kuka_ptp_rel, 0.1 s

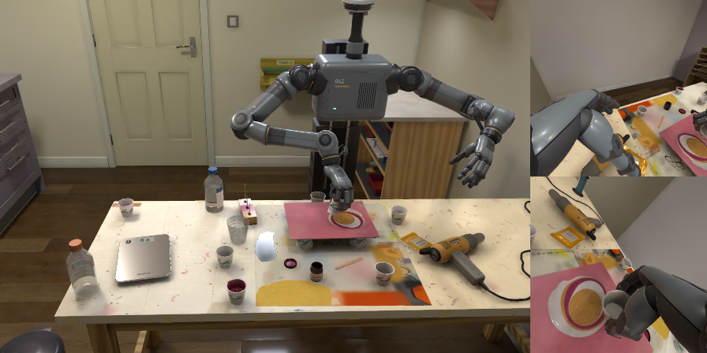R joints 26 57 -53 129 23 -68 46, 495 -118 895, 4 -10 -99, 91 42 0, 43, tips 17 16 123, 26 75 124, 6 75 124, -13 41 62. L joints 13 68 -4 116 91 -59 33, 558 245 1054, -10 -61 -79, -99 16 1, 96, tips 17 13 122, 29 -106 123, 6 -107 125, -18 -107 121. Torso joints 675. Base. Camera 1731 -465 1683, -88 6 -48, 6 100 1

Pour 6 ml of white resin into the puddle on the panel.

R: PTP_REL {A1 1.27, A2 -1.65, A3 -2.56, A4 -0.63, A5 -3.81, A6 -3.03, A7 -0.26}
R: GRIP(28.0)
